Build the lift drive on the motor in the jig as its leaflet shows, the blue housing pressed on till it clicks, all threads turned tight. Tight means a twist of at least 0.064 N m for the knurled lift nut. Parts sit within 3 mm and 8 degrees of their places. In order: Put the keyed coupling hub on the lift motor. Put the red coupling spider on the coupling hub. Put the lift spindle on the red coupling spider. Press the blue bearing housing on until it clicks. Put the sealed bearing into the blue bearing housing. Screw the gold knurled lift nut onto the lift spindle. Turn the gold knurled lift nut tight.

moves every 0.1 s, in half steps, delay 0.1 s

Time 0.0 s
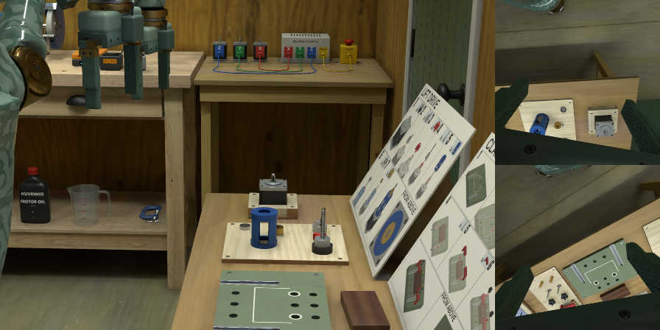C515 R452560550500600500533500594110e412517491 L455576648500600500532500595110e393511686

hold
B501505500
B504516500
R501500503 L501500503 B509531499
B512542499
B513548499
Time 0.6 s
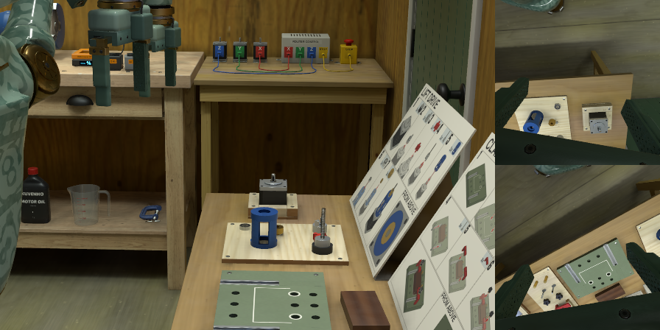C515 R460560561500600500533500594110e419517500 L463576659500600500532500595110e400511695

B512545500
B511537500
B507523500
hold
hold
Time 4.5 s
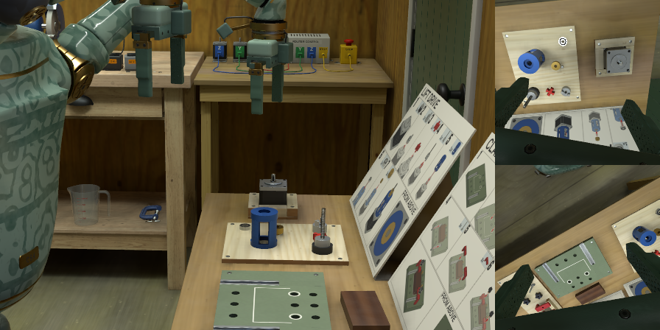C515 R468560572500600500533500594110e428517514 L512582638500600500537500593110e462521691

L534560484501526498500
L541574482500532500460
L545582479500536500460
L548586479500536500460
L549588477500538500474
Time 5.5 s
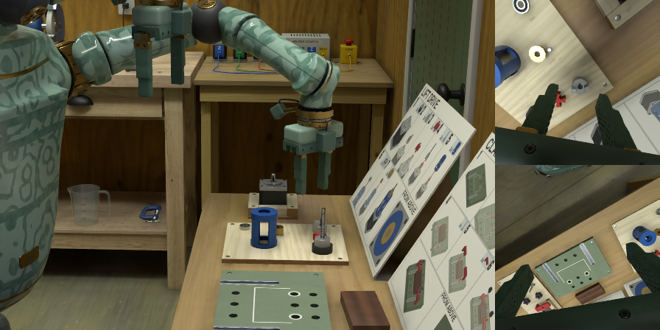C515 R468560572500600500533500594110e428517514 L534623628499600500582501557046e483546675

L517538492499512497500
L508526496499506497500
hold
hold
L500498500500500500500
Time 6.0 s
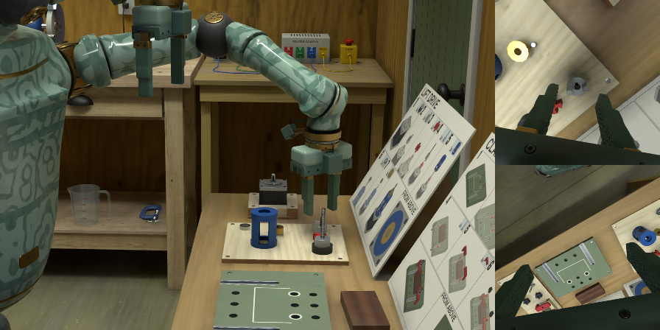C515 R468560572500600500533500594110e428517514 L536629626500600500586500552046e485550672

hold
hold
L497506501
L497516501
L497532501
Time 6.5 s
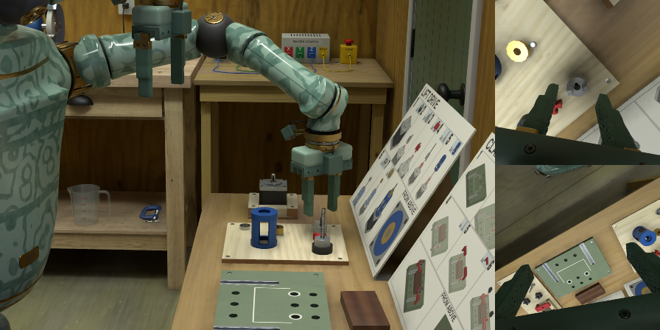C515 R468560572500600500533500594110e428517514 L536631627500600500586500552046e485550672

L499542502
L497538501
L498526499
hold
L499502502
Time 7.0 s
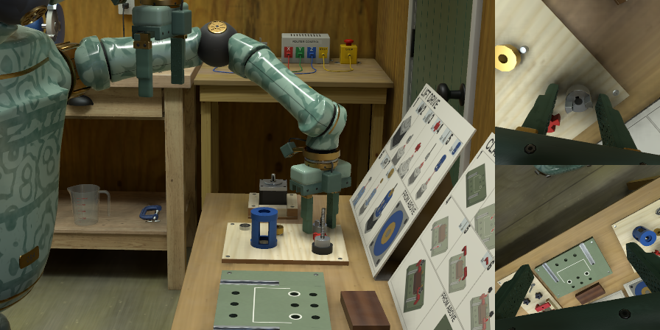C515 R468560572500600500533500594110e428517514 L536639626500600500585500552046e486554671

hold
L499500502500500500460
L498498499500500500460
L498498499500500500469
hold
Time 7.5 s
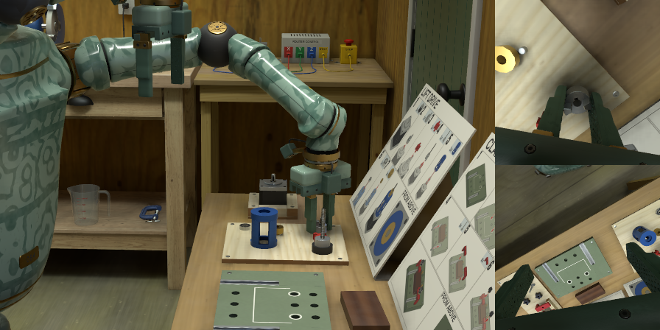C515 R468560572500600500533500594110e428517514 L536639627500600500585500552027e486554671

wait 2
L499490502500498500500
L497482505500492500500
L491472513500480500500
L486466522500466500500
L479462532498448499500
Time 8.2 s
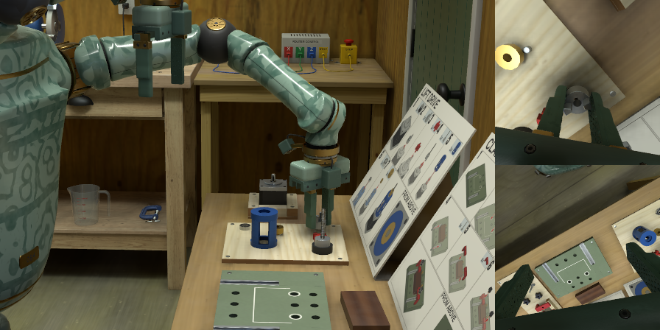C515 R468560572500600500533500594110e428517514 L535634629500600500578500563027e485550674

L474462540498434499500e479466543
Re500500500 L471464548500424500500e475466546
L470468549500420500500
L470470549500418500500
L469472551500418500500
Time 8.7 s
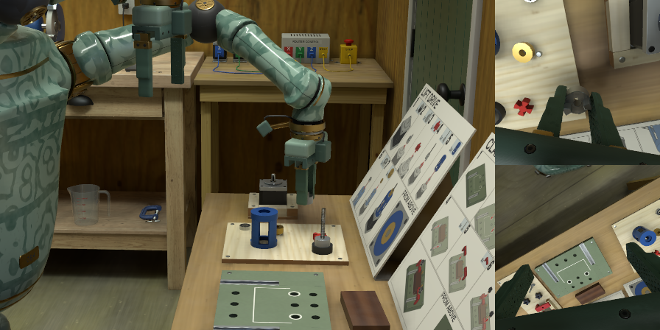C515 R468560572500600500533500594110e428517514 L528625641500600500522500598027e477541685

L469472551500418500500
L467472550500418500500
L467474550500418500500e462474540
L470476549500418500500
L470478549500420500500
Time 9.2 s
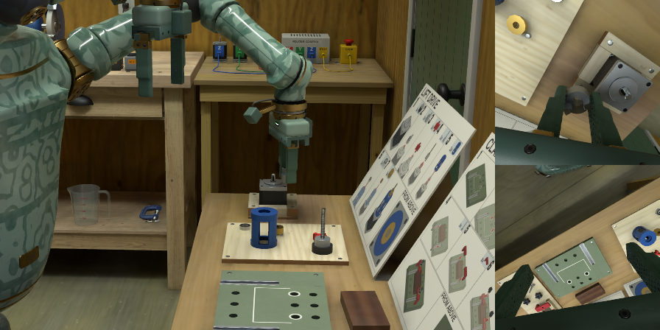C515 R468560572500600500533500594110e428517514 L520619654500600500450500587027e468533695

L472482546500426500500
L476490539500436500500
L481500528500450500500
L489510517500470500500
L496516507
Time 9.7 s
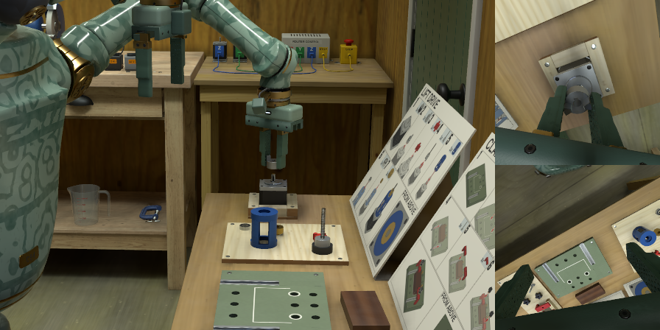C515 R468560572500600500533500594110e428517514 L515617663500600500415500553027e461529700

L499512502
hold
hold
hold
L502500501
L504502501500498500500
